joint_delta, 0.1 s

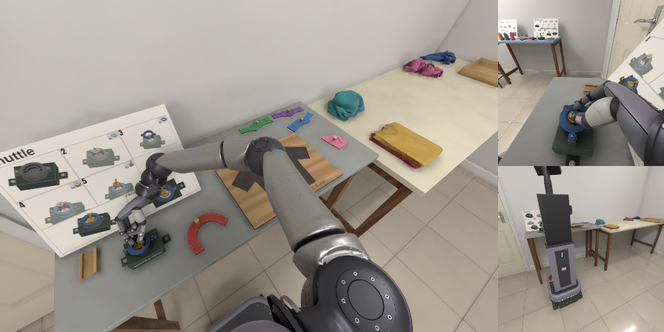R joints 88 20 73 74 -25 -60 -29, 426 111 892, -72 21 -66, 29 96 -2, 0, tips 13 30 104, 13 49 106, 5 37 62, -8 34 56. Torso joints 729. Base. Camera 117 -43 1398, 55 -35 -76, -53 -85 0

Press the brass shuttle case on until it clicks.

R500500499501499501500501t500500500i500499500m500500500r500500500 B500500500
